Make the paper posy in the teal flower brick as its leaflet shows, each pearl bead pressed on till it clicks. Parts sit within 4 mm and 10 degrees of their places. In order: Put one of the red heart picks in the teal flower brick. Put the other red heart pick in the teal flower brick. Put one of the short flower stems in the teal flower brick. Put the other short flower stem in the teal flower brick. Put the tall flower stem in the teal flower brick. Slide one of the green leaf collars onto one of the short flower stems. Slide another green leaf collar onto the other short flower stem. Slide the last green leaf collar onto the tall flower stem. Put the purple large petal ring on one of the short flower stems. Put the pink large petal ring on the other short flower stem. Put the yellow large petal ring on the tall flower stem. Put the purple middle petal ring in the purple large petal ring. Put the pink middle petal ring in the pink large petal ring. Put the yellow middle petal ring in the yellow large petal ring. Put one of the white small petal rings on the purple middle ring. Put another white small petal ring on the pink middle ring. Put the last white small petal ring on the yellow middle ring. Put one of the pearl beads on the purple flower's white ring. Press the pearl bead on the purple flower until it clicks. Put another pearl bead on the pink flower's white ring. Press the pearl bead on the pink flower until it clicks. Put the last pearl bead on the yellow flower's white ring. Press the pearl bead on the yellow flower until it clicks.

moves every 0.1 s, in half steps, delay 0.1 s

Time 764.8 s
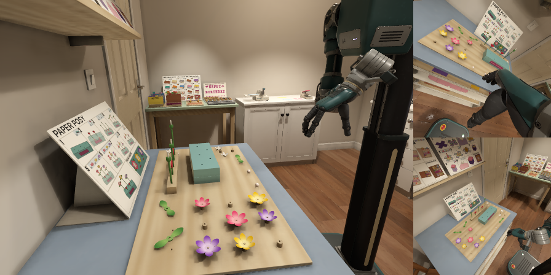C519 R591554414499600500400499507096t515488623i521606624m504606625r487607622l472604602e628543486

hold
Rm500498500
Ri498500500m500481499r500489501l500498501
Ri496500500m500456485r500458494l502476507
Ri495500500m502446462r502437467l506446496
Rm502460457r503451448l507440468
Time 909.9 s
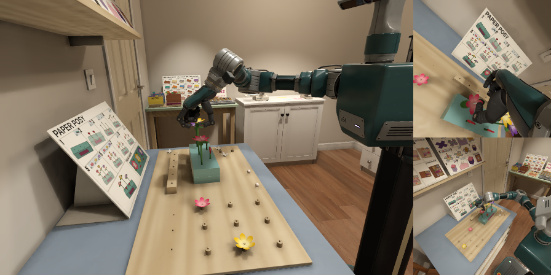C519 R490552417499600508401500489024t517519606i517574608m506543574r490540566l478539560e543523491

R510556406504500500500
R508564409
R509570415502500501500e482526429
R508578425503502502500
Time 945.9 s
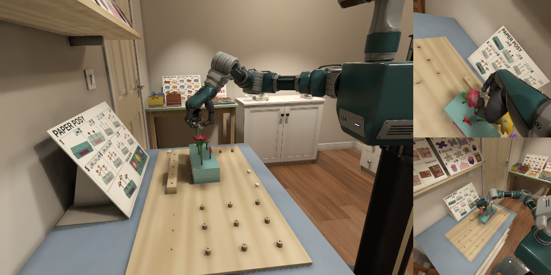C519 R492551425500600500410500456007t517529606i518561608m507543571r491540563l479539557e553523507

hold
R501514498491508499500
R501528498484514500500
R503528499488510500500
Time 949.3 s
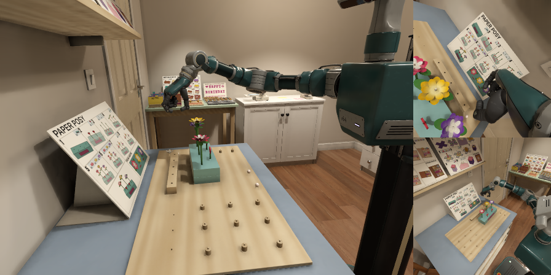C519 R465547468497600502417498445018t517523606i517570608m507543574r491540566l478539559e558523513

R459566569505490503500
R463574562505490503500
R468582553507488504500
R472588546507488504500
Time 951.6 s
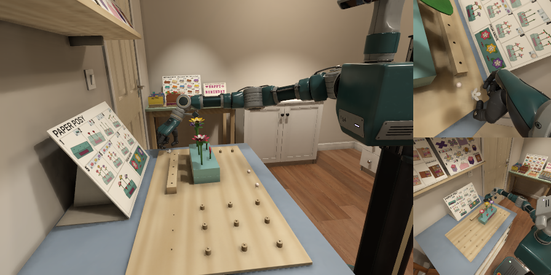C519 R451593491490599510430500428018t517523606i517570608m507543574r491540566l478539559e552541503

R504522498
R505518496
R504512498
R504506498
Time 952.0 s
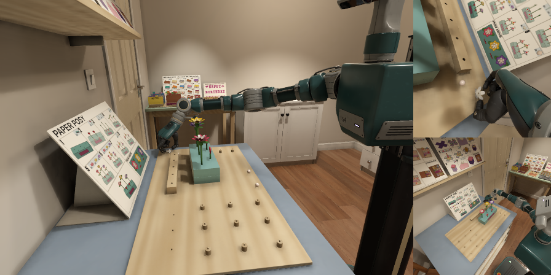C519 R451597491490599510430500428018t517523606i517570608m507543574r491540566l478539559e552543502

R502502497
hold
hold
Rt500503500i500497500
Rt500505500i500495500
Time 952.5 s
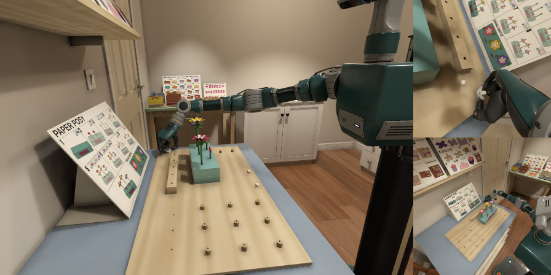C519 R451597491490599510430500428017t517524606i517570608m507543574r491540566l478539559e552543501

Ri500495500
Ri501495500
Rt500502500i501495500
Ri500495500
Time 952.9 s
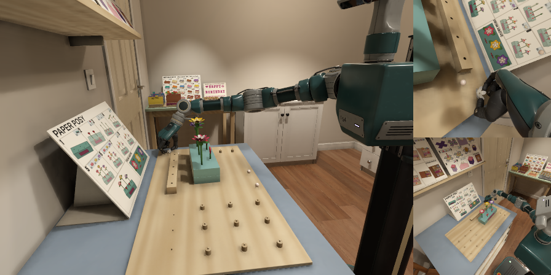C519 R451597491490599510430500428009t517529606i518563608m507543574r491540566l478539559e552543501

Rt500502500i500495500
Rt500499499i500499499
Rt500500499m500500499r499500499l501500499
Rt500502499i500498499m500500498r499500498l501500498
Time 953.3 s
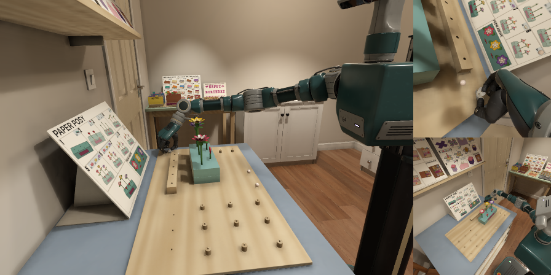C519 R451597491490599510430500428009t517528606i518561607m507543574r490540566l479539559e552543501

Rm500500497
R504498498r500501498
Rl500500499
hold
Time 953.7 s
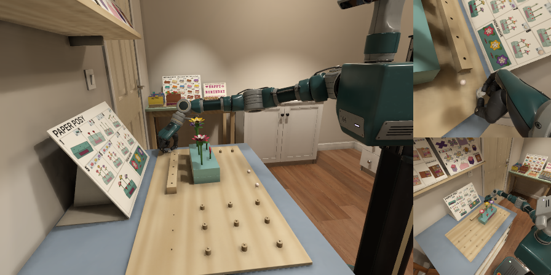C519 R451597491490599510430500428007t517530606i518561608m507543571r490541563l479539557e552543502

Rr500500499
R504494498
R504484498
R504470498
R505460496
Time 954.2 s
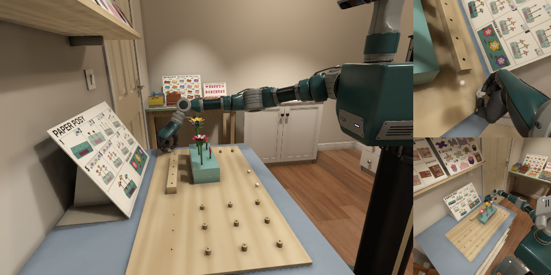C519 R451594491490599510430500428007t517530606i518561608m507543571r490541562l479539557e553542503

R509448489500496500500
R516434482500492500500
R524418472500490500500e511466525
R533410464500490500500
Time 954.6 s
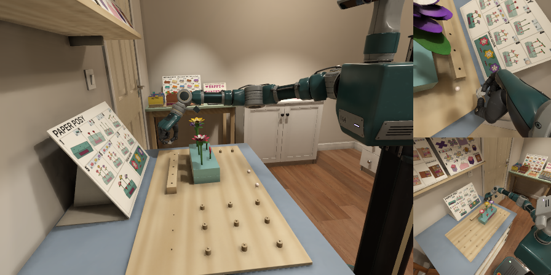C519 R454581488489599509434500425007t517530606i518561608m507543571r490541562l479539557e555537507

R541406455500490500500
R545408448500490500500
R546412443499490497500
R548414440499490497500
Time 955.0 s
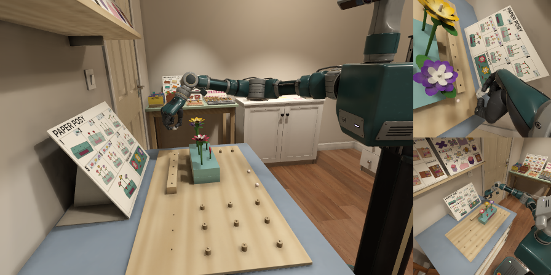C519 R463562478489599509439500421007t517530606i518561608m507543571r490541562l479539557e558530513

R552418438498490499500
R557422436500490500500e509468512
R558428435500490500500
R558436430500490500500
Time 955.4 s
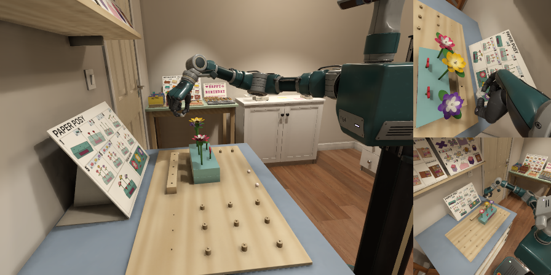C519 R474546465488599508445500416007t517530606i518561608m507543571r490541562l479539557e560524516

R555450433498490499500
R552464438499490497500
R544484450499492497500
R532504463500492500500
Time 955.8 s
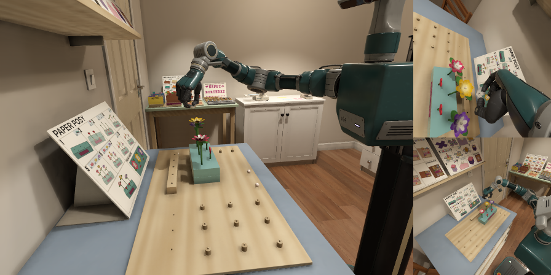C519 R484538452488599507451500413007t517530606i518561608m507543571r490541562l479539557e560522516

R518512478
R508508491
hold
hold
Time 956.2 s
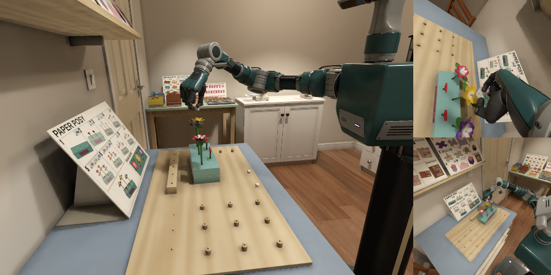C519 R487540449488599507453500412007t517530606i518561608m507543571r490541562l479539557e560523516

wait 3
R502500497
hold
hold
R501500498
hold
R502502497
R500516496499504509500
R499532495498508515500
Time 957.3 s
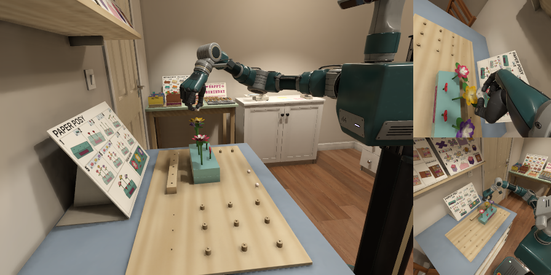C519 R486541449487599507453500412007t517530606i518561608m507543571r490541562l479539557e560523516

R500530496499506513500
R502520497
R502512497
R502512497
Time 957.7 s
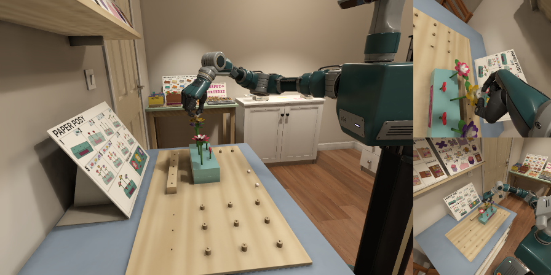C519 R486547449480598506450495414007t517530606i518561608m507543571r490541562l479539557e563527518

R502508497
R501508498
Ri500499500
Rt500499500i500501500
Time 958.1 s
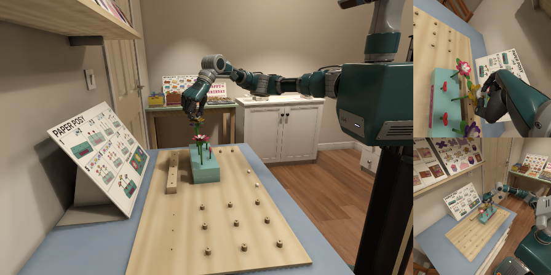C519 R486549449480598506450495414007t517530606i518561608m507543571r490541562l479539557e564528519

R504498498t500498500i500502500
Rt500497501i500502500
Rt500498500i500504500m500500501r500500501l500500501
Rt501500500m500500502r500500502l500500502
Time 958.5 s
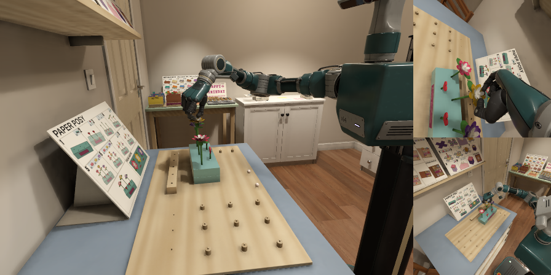C519 R486548449480598506450495414010t517528606i518563608m507543571r490541562l479539557e564528519

Rt500501500m500500503
Rr500500502
Rl501500501
hold
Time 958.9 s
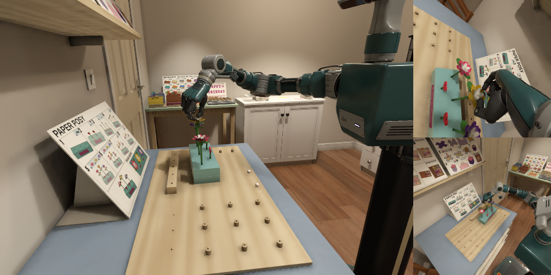C519 R486548449480598506450495414011t517528606i518566608m507543574r490541565l479539559e564528519

Rr500500501
hold
hold
hold
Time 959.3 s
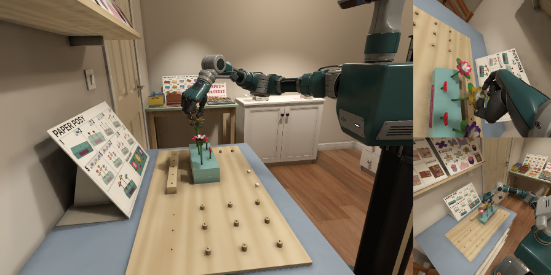C519 R486548449480598506450495414011t517528606i518566608m507543574r490541566l479539559e564528519

R503482495
R510470492e497484498
R531478476499498497500e502484504
R554500458499496495500
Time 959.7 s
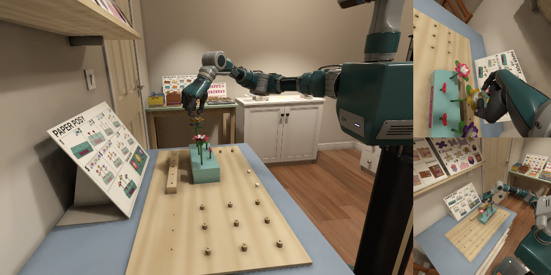C519 R488545447481598506450495413011t517528606i518566608m507543574r490541566l479539559e564525519

R570526446497494493500
R576544440497492493500
R576558440498492492500
R574564439498492492500
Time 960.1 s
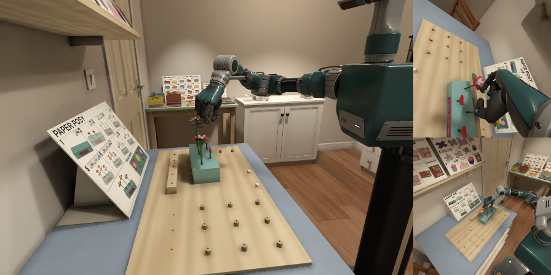C519 R503553435485599504454496411011t517528606i518566608m507543574r490541566l479539559e565529520

R573568441498492492500
R572570443498492492500
R571570445500492493500
R570572446500492493500
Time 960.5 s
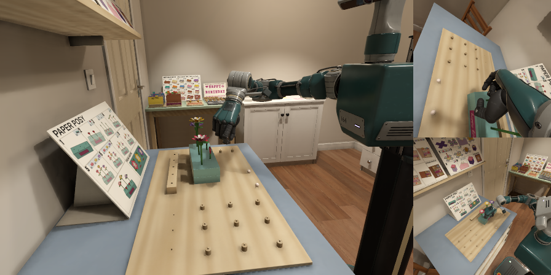C519 R518568423491600502459498409011t517528606i518566608m507543574r490541566l479539559e565536518

R566574449498492492500e497534486
R562574451498492492500
R554568458498492492500
R542562465500494493500
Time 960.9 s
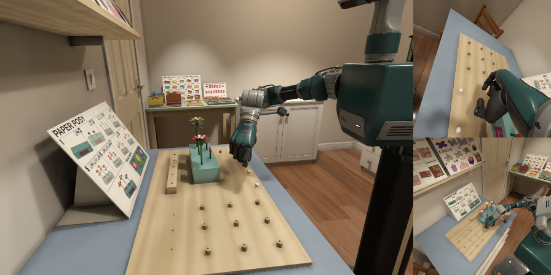C519 R531583413497600500465499406011t517528606i518566608m507543574r490541566l479539559e564544514

R531550476499494495500
R522536483499496495500
R510518492499498497500
R505506496
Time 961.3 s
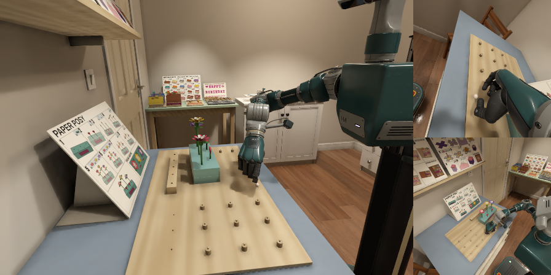C519 R536592410500600500467500405011t517528606i518566608m507543574r490541566l479539559e564549512

hold
hold
R502508497
R502518497502500501500
R502522497
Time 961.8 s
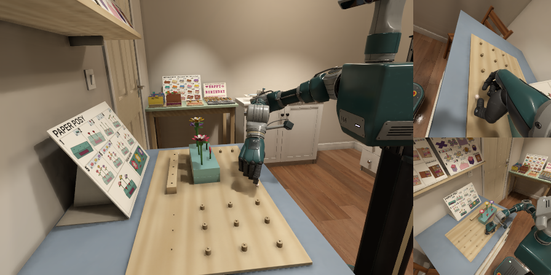C519 R536593410500600500468500405011t517528606i518566608m507543574r490541566l479539559e564550512

R504518498
R503514499
R501508498
hold
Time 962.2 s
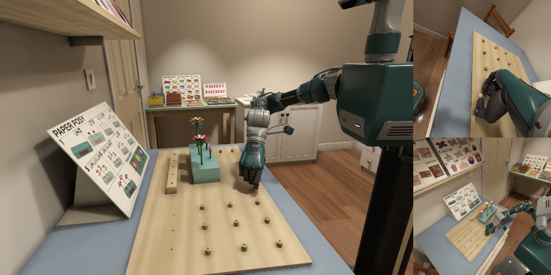C519 R537596410500600500468500405011t517528606i518566608m507543574r490541566l479539559e564552512

hold
R501500498t500503500i500497500
Rt500505500i500494500
hold
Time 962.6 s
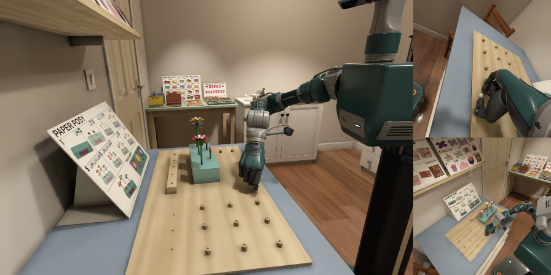C519 R536597410500600500468500405007t517531606i518563608m507543574r490541566l479539559e564552512

Ri500494500
Ri501494500
Rt500501500i501494500
Rt500503500
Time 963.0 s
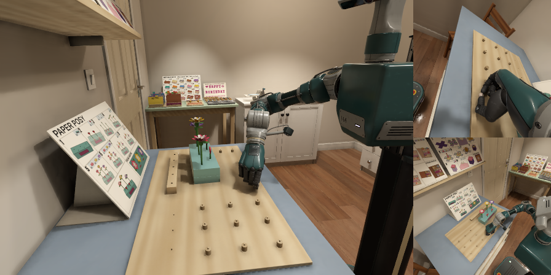C519 R536597410500600500468500405002t517533607i518557609m507543574r490541566l479539559e564552512

Rt500501499i500498498r500500499
Rt501501498m500500497r500500497l500500498
hold
Rt501503498i501497499m500500497r500500497l500500497
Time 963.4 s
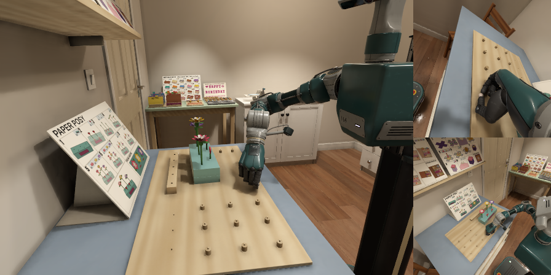C519 R536597410500600500468500405002t518533606i519556608m507543572r490541564l479539558e564552512

Rt500503499m500500497r500501497
hold
R502498497
R502490497
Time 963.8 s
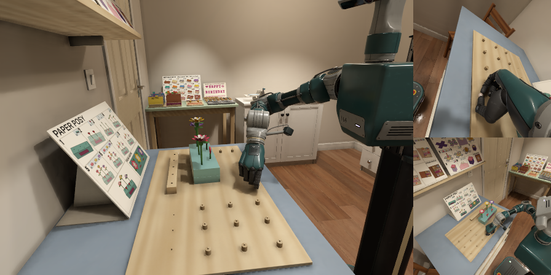C519 R536597410500600500468500405001t518533607i519556609m507543569r490541561l479539556e564552512

R501478498
R498468503
R492462509500504500500
R483450520500508500500
